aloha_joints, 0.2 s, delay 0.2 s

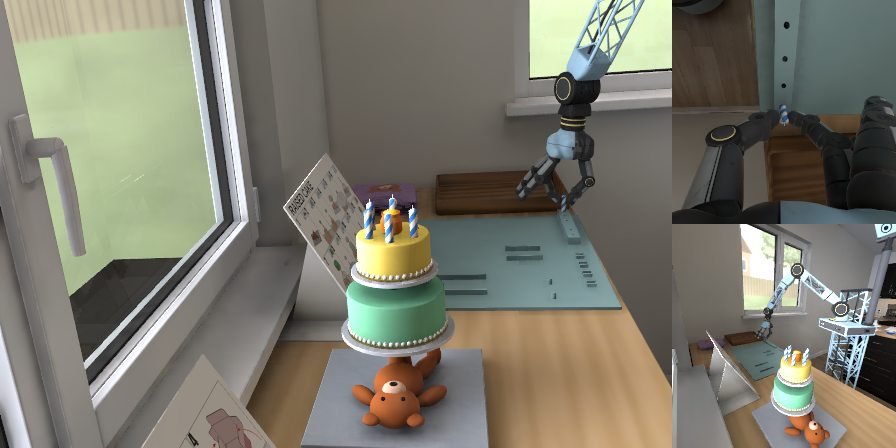R joints 32 48 0 101 8 28 -59, 662 -345 847, 9 3 -100, 93 35 9, 7, tips 0 -17 175, 30 110 169, 0 13 178, -30 111 168. Torso joints 557. Camera 235 1447 1398, 51 -81 -31, -86 -51 -9
[0.551, 0.844, 0.004, 1.756, 0.147, 0.484, -1.037, 0.05, 0.000, -0.017, 0.175, 0.030, 0.110, 0.169, 0.000, 0.013, 0.178, -0.030, 0.111, 0.168, 0.557]

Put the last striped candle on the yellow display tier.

[0.546, 0.803, 0.001, 1.767, 0.143, 0.514, -1.028, 0.00, 0.000, -0.010, 0.173, 0.030, 0.108, 0.170, 0.000, 0.002, 0.174, -0.030, 0.100, 0.175, 0.557]
